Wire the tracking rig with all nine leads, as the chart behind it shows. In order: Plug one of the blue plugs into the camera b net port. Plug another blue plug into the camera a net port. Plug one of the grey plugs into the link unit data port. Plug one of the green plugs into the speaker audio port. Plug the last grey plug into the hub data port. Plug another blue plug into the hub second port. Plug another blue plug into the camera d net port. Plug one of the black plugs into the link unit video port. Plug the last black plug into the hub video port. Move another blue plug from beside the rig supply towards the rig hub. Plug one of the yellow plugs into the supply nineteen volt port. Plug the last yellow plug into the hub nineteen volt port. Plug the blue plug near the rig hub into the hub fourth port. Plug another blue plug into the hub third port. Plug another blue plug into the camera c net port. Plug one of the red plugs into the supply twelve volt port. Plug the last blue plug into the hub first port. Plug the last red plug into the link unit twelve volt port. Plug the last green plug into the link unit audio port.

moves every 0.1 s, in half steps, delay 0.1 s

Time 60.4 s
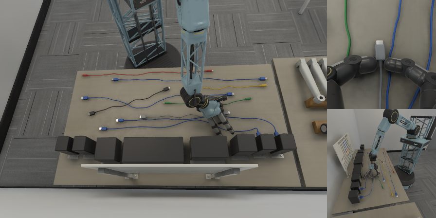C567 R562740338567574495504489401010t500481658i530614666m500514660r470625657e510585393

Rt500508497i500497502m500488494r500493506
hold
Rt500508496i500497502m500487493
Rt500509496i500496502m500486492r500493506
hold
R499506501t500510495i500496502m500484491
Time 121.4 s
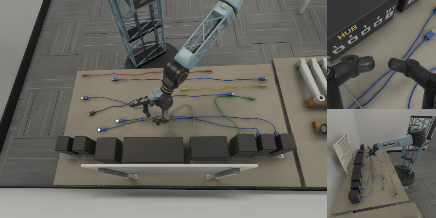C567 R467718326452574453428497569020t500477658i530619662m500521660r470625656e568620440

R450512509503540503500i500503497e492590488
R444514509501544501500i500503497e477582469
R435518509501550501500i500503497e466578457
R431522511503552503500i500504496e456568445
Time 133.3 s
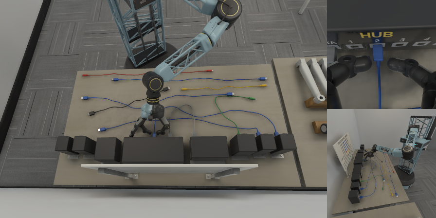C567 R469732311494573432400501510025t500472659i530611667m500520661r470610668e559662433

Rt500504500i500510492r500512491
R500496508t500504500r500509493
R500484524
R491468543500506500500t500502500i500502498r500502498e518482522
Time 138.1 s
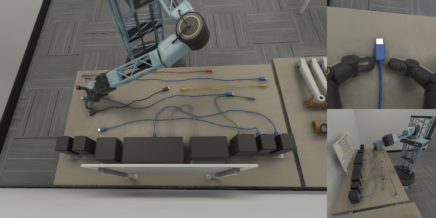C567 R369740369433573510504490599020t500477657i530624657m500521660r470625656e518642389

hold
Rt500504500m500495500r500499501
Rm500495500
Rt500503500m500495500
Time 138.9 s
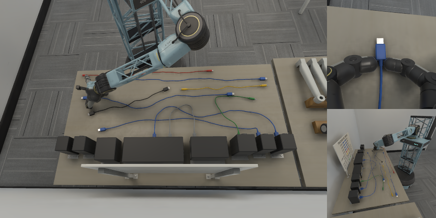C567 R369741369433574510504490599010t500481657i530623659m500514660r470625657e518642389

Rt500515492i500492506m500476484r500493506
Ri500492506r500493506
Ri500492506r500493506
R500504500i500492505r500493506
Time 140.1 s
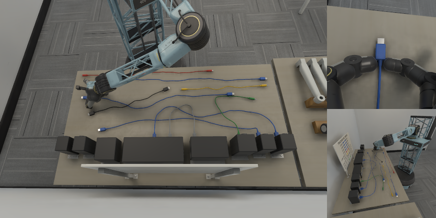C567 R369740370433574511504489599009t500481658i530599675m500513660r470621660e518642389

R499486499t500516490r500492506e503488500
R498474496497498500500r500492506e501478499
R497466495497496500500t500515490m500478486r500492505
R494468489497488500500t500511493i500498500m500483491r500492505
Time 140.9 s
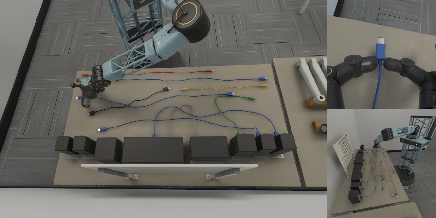C567 R367730365433574498488492599009t500481659i530598676m500513660r470602672e515628387

R489484482499474501500t500514491m500480487r500493503
R489482482497476500500t500515490i500499500m500477485
R488480481499472499500t500513492i500496501m500481489r500496502
R482474476499460499500t500510494i500495502m500486492r500496502
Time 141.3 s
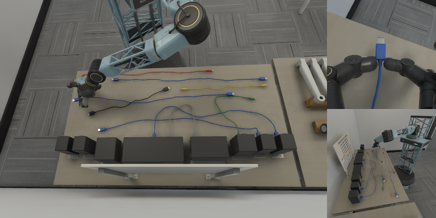C567 R364726361434574485470492595009t500481659i530595676m500513660r470595676e516631387

R480470469496450499500t500511493i500498501m500484491r500498501
R478470464496446499500t500513492i500501500m500481489r500501500
R474476463496444499500t500514491m500479487
R468482464496444499500t500516490i500502499m500477485e425566479
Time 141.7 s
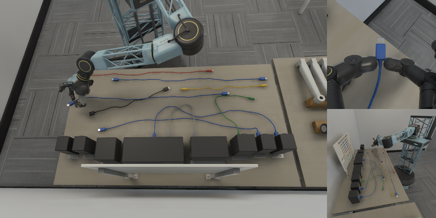C567 R360719353444574462438494578009t500481659i530593677m500513661r470593677e514649388

R468484464496446496500e408554474
R468484461497446495500
R463484457496446496500
R458486457496448496500e378512472
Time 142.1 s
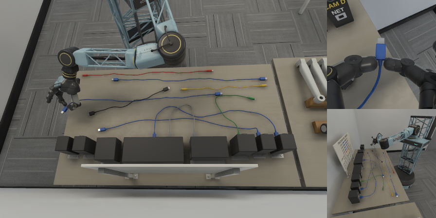C567 R354715344465574442412496547009t500481659i530594676m500514661r470594677e497659383

R465490452498454496500e390512480
R495510439498466496500e439510491
R527532430497474497500e483514501
R550550440499476499500e504510504
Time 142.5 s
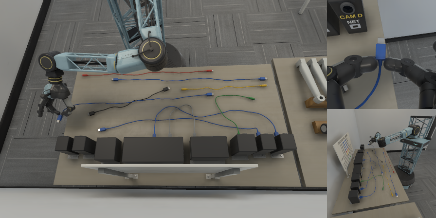C567 R351716331486573433402498518009t500481659i530594676m500514661r470594677e477662379

R554560454501478499500e507478495
R542560462500484500500e502468491
R524550467500490500500e497492497
R510538477e496510502
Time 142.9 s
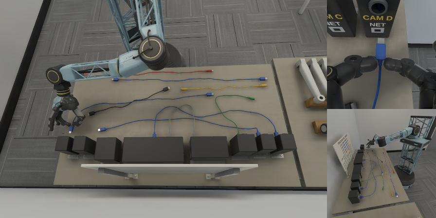C567 R361728321496573432400498504009t500481659i530594676m500514661r470594677e478659378

R503522484t500516489e496510502
R502508489t500514490m500479487e499504501
R501502490t500511492i500498501m500484491r500498501e497500500
Rt500508494i500497501m500489494e500500500
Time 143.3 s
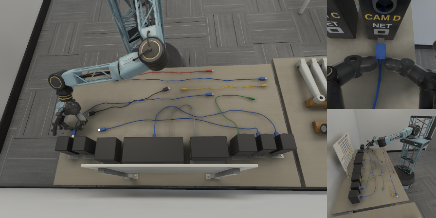C567 R361732317497573432400498503009t500481659i530594676m500514661r470594677e477661379

Ri500498501r500499500
R500498500t500508495i500501500r500501500
R497498500r500502499
R499498499500502500500
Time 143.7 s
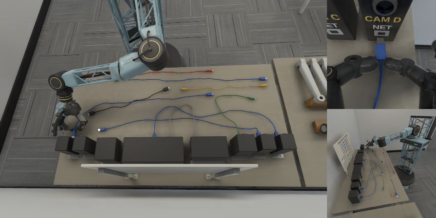C567 R361732317496573432400498503009t500482658i530594677m500514661r470594677e477661379

R498496496497504500500
R501494493497506500500
R501496493499506501500
R500500494
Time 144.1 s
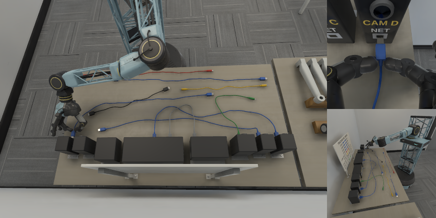C567 R361731316494572431400498506009t500482658i530594677m500514661r470594676e478660378

R500500494
R500500492
R500500492
R500500492m500488493
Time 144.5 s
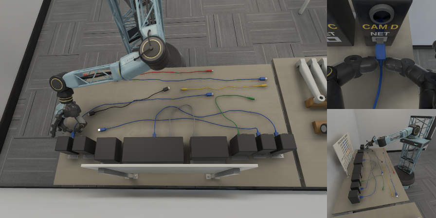C567 R361731314493572431400497507009t500482658i530594677m500514661r470594676e478659378

R501500490t500509495i500500499m500485492
R501498487t500511494m500483490
R499500486500502500500t500512493m500480488e501504501
R502502483500504500500t500513492i500501500m500478486
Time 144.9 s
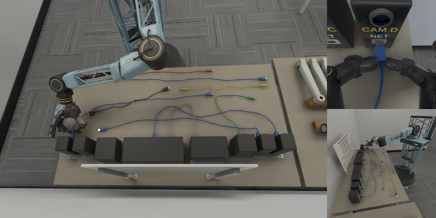C567 R360731313493572431400497508010t500482658i530594676m500515661r470594676e478659378

R503504481500506500500t500515491m500475484
R503504479499506499500m500475484
R501504477499506499500m500475484
R503506476500508500500
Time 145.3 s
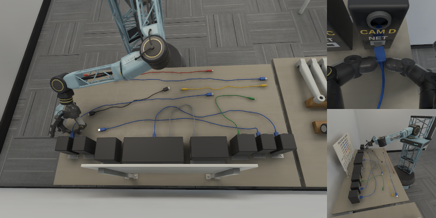C567 R360731313490572431401497512010t500481657i530595676m500515660r470594676e479659378

R503506473501508499500
hold
R502508483500500500500
R504506490500496500500
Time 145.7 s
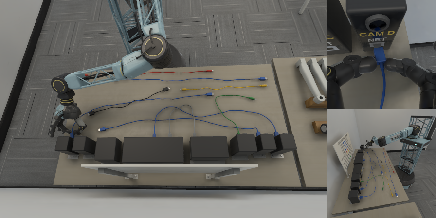C567 R360731312488572432401497515011t500481657i530595676m500515659r470594676e481658378

R504506490
R501506490
hold
R501506490
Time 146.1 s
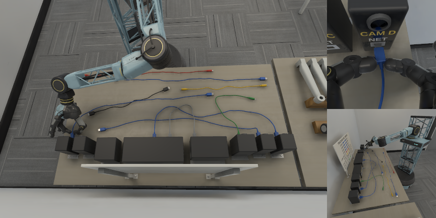C567 R361731312489572431401497513011t500481658i530595676m500514659r470594676e480658378

R502506491499504501500e507510504
R504506496488514511500e541524515
R504504501483518517500
R504504498487508512500
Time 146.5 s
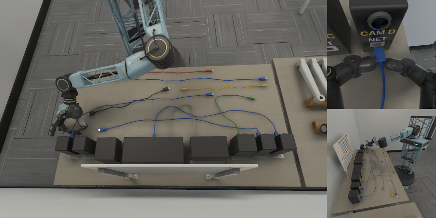C567 R361731313482567428402494519010t500480658i530595676m500514659r470594676e484660380

R500502494496498504500
R500500492
R499500489500500500500
R499502486499504499500
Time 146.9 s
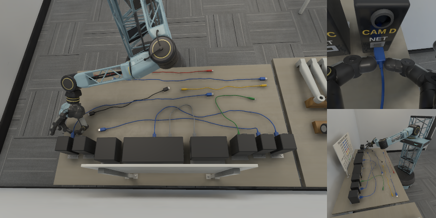C567 R361731313479564426402491520010t500480658i530595676m500514659r470594676e488663381

R499502483499506499500
R499502480500508500500
R497502476500508500500
R497504473500508500500
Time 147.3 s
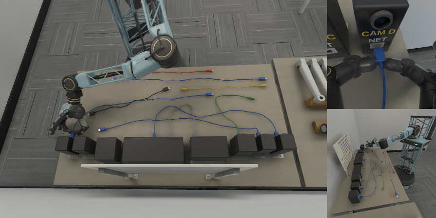C567 R361731312476564427403491524011t500480658i530595676m500514659r470594676e489662382

R497506473500508500500
R499508475499508499500
R497510479
R499508483501500499500e497504500
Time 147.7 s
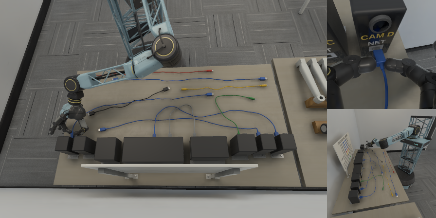C567 R361730312472563427404491528012t500480657i530595676m500515659r470594676e491661382

R499508489501498499500
hold
hold
R500506494
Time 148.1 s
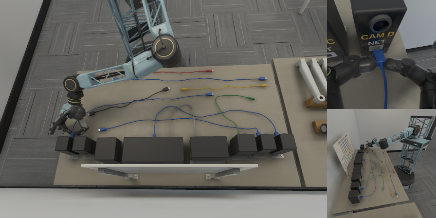C567 R361730312474563427404491527012t500480658i530595676m500514659r470594676e491662382

R500504503
R498502509
R497498513
R498498511
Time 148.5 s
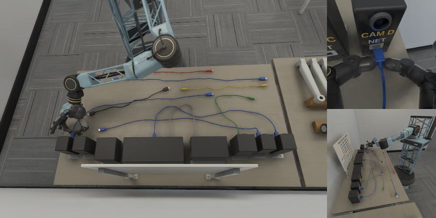C567 R361730313474563427404491527010t500479659i530595676m500513660r470594676e491662382

hold
Rt500515492i500498501m500482489r500499500
Rt500511494i500496501m500487493r500496501
R500500503t500509495i500497501m500489494r500498501
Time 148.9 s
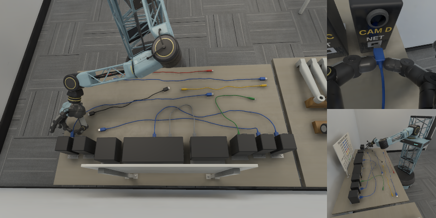C567 R361730314473563427404491527010t500480659i530594677m500513660r470593677e491661382

R501504511i500499500r500501500
R500508524i500502499
R500514545e505520507
R501520559e505526510
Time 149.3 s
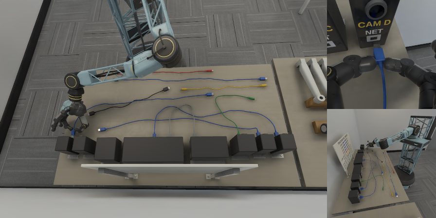C567 R361732319473563427404491527010t500480659i530593677m500513660r470593677e492663383

R500528554t500510494i500502500m500488493r500501500e502528510
R501532541t500509495i500501500e496516504
R500528524m500489494e491492495
R499520510e487474488
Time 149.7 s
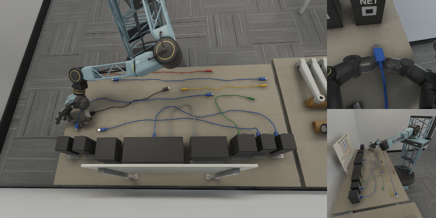C567 R361738329473563427404491527010t500480659i530594677m500513660r470595676e492666383

R500512503501500499500t500510494m500488493r500499500
Rt500511493i500501500m500485491
Rt500513492m500483489
Rt500514492m500481488
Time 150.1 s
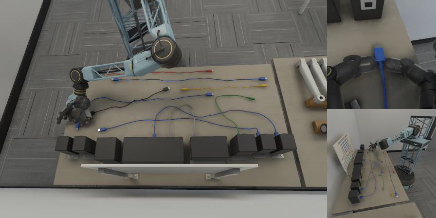C567 R361739329474564427404491527010t500480659i530595677m500513660r470597675e490664382

Rt500511494m500484491r500498501
Rt500504498m500494497r500499500
Rt500499500m500500501r500500501
Rm500501500r500500501
Rt500498500r500499501
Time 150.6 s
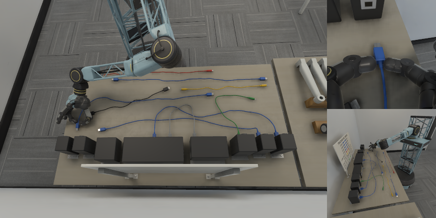C567 R361739329474564428404491527010t500480659i530595677m500513661r470599674e490664382

Rm500502499
Rt500496500m500504500r500497501
Rt500496500i500510495m500507500r500504498
Rt500498499i500517491r500515490
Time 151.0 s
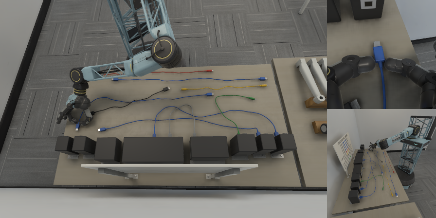C567 R361739329473564428404491527016t500477659i530595677m500516660r470599674e491664382

Rt500500499i500521487r500518488
Rt500501499i500517488m500501500r500520485
Rt500501500i500510492r500512491
Rt500501500i500509492r500507495
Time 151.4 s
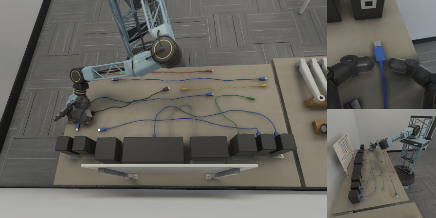C567 R361739329474564428404491527021t500476658i530616665m500521660r470619661e490663382

Ri500508493r500503498
Ri500505496r500501499
Ri500505496
Ri500503497r500501498
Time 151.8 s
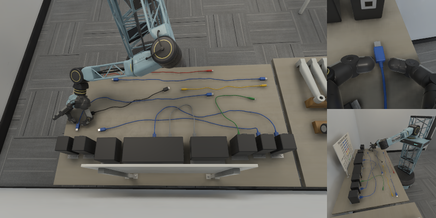C567 R361739329474564428404491527020t500477658i530622659m500521660r470623659e490663382

R500496500i500502498r500503497
R500482503i500502498r500503497
R500466506503498500500i500504496r500503497
R502460515510494498500
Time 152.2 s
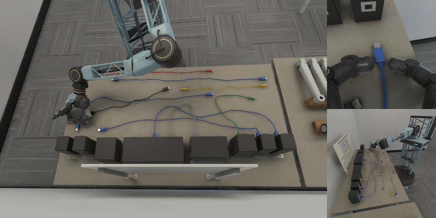C567 R361737329474564428404491527020t500477658i530622659m500521660r470620661e491662382

R504462528518490495500r500503497
R503470527518490495500r500503497e487478491
R501482523514492496500r500506495e488490495
R501494511508496497500r500507494e491498498
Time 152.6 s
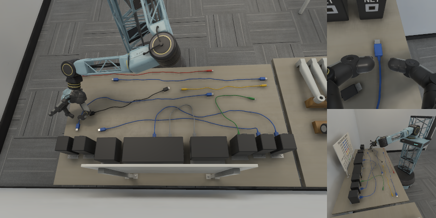C567 R362730334480572433402491520020t500477658i530622659m500521660r470618663e489656380

R500498503e496498499
hold
hold
R498506496500498500500
